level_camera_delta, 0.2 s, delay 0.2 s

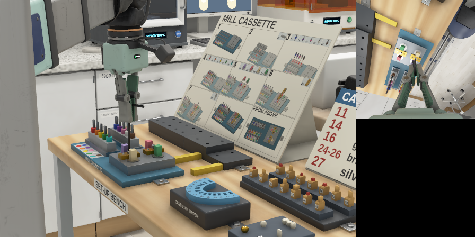R -94 273 1073, 1 100 -1, -57 0 -82, 3. Camera 390, 0 25 97, 100 1 0

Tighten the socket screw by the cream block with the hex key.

R500501500500566499497
